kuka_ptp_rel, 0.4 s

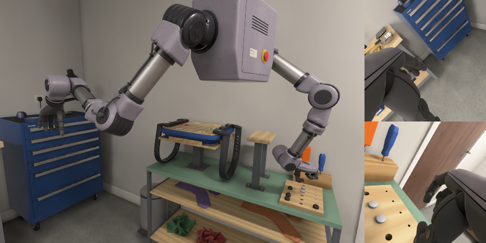R joints -61 5 85 -37 -73 168, -196 -445 818, -16 -32 -94, -68 -66 33, 20, tips 15 22 108, 23 71 109, 5 43 74, -11 40 66, -27 37 59. L joints 24 24 90 24 -77 0, 592 424 1066, 0 0 -100, -100 0 0, 96, tips 15 12 123, 26 -105 124, 5 -106 125, -16 -106 122, -40 -102 103. Torso joints 613. Base. Camera -379 662 1263, 68 -71 -17, -72 -69 2

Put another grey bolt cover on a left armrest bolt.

R: PTP_REL {A1 2.17, A2 10.21, A3 -1.47, A4 24.21, A5 8.72, A6 -1.67}
